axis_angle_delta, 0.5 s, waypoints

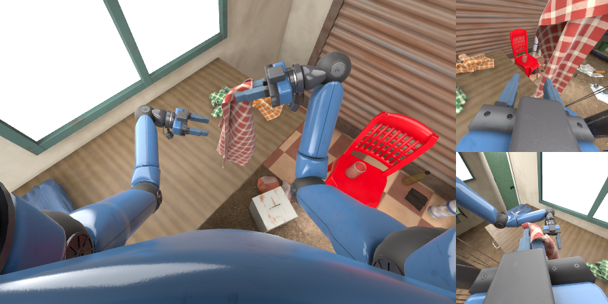R 474 -13 1355, -10 95 -31, 99 12 7, 6. L 555 111 1091, 3 -95 -31, -100 -4 0, 52. Base. Camera 95 2 1743, 47 2 -88, 4 -100 0

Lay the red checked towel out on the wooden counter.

right position: 0.0 0.0 0.0; gripper: 0.6
left position: -1.2 0.0 0.8; rotation: -0.39 -0.14 0.91 3.8
base: 0.0 0.0 0.0
